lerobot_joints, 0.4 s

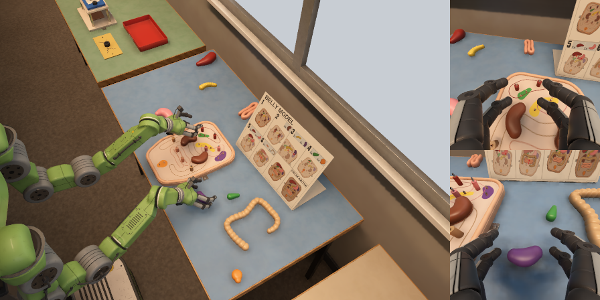R joints -19 -17 72 51 9 -67 120, 662 -37 42, 75 11 -65, 15 -99 0, 86, tips 18 -51 146, 18 51 147, -18 51 147, -18 -51 147. L joints 0 7 59 51 11 -75 122, 757 243 141, 79 17 -59, 20 -98 -1, 56, tips 18 36 147, 18 -36 147, -18 -30 147, -18 30 147. Torso joints 601. Base. Camera 368 -737 1316, 30 53 -79, 87 -49 0
{"right_j1.pos": -18.7, "right_j2.pos": -17.0, "right_j3.pos": 71.8, "right_j4.pos": 51.0, "right_j5.pos": 8.8, "right_j6.pos": -66.7, "right_j7.pos": 119.8, "right_grip.pos": 68, "right_thumb_x.pos": 18.4, "right_thumb_y.pos": -51.1, "right_thumb_z.pos": 146.4, "right_index_x.pos": 18.4, "right_index_y.pos": 51.0, "right_index_z.pos": 146.6, "right_middle_x.pos": -18.4, "right_middle_y.pos": 51.1, "right_middle_z.pos": 146.6, "right_ring_x.pos": -18.4, "right_ring_y.pos": -51.1, "right_ring_z.pos": 146.9, "left_j1.pos": 0.3, "left_j2.pos": 6.6, "left_j3.pos": 59.0, "left_j4.pos": 51.5, "left_j5.pos": 10.6, "left_j6.pos": -75.4, "left_j7.pos": 122.4, "left_grip.pos": 45, "left_thumb_x.pos": 18.4, "left_thumb_y.pos": 36.2, "left_thumb_z.pos": 146.8, "left_index_x.pos": 18.4, "left_index_y.pos": -36.1, "left_index_z.pos": 146.6, "left_middle_x.pos": -18.4, "left_middle_y.pos": -30.0, "left_middle_z.pos": 146.9, "left_ring_x.pos": -18.4, "left_ring_y.pos": 29.8, "left_ring_z.pos": 146.8, "t1.pos": 601.2, "forward.pos": 0.0, "left.pos": 0.0, "turn_left.pos": 0.0}

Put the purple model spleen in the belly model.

{"right_j1.pos": -18.8, "right_j2.pos": -17.2, "right_j3.pos": 70.1, "right_j4.pos": 50.8, "right_j5.pos": 7.7, "right_j6.pos": -64.1, "right_j7.pos": 119.4, "right_grip.pos": 69, "right_thumb_x.pos": 18.4, "right_thumb_y.pos": -51.1, "right_thumb_z.pos": 146.4, "right_index_x.pos": 18.4, "right_index_y.pos": 51.5, "right_index_z.pos": 146.5, "right_middle_x.pos": -18.4, "right_middle_y.pos": 51.8, "right_middle_z.pos": 146.5, "right_ring_x.pos": -18.4, "right_ring_y.pos": -51.8, "right_ring_z.pos": 146.8, "left_j1.pos": 0.3, "left_j2.pos": 6.6, "left_j3.pos": 59.0, "left_j4.pos": 51.5, "left_j5.pos": 10.6, "left_j6.pos": -75.4, "left_j7.pos": 122.4, "left_grip.pos": 45, "left_thumb_x.pos": 18.4, "left_thumb_y.pos": 35.9, "left_thumb_z.pos": 147.0, "left_index_x.pos": 18.4, "left_index_y.pos": -36.6, "left_index_z.pos": 146.4, "left_middle_x.pos": -18.4, "left_middle_y.pos": -30.5, "left_middle_z.pos": 146.9, "left_ring_x.pos": -18.4, "left_ring_y.pos": 29.9, "left_ring_z.pos": 146.8, "t1.pos": 601.2, "forward.pos": 0.1, "left.pos": 0.2, "turn_left.pos": 0.0}
